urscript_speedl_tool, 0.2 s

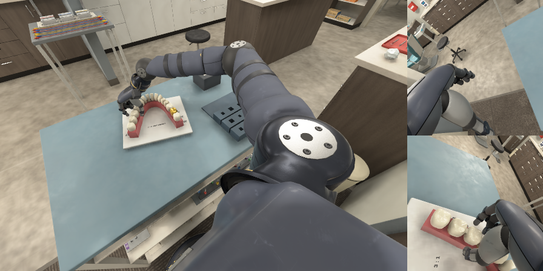R -297 499 509, 0 100 -1, -100 0 0, 29, tips 14 16 124, 15 77 126, 6 44 72, -10 40 62, -21 39 56. L -470 257 -9, 0 100 0, 78 0 -62, 96, tips 15 12 123, 21 -106 124, 4 -106 125, -13 -107 122, -28 -104 102. Base. Head -52 52. Camera 567, 0 79 62, 100 0 0

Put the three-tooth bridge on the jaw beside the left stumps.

speedl(in_tool([0.000, 0.000, -0.006, 0.00, 0.00, 0.00]), a=5) # right
rq_move(176) # right
set_thumb([0.000, 0.000, 0.000]) # right
set_index([0.000, 0.000, 0.000]) # right
set_middle([0.000, 0.000, 0.000]) # right
set_ring([0.000, 0.000, 0.007]) # right
set_little([-0.002, -0.001, 0.006]) # right
speedl(in_tool([0.000, 0.000, 0.000, 0.00, 0.00, 0.00]), a=5) # left
rq_move(0) # left
set_thumb([0.000, 0.000, 0.000]) # left
set_index([0.000, 0.000, 0.000]) # left
set_middle([0.000, 0.000, 0.000]) # left
set_ring([0.000, 0.000, 0.000]) # left
set_little([0.000, 0.000, 0.000]) # left
set_base([0.000, 0.000, 0.00])
set_head([0.00, 0.00])
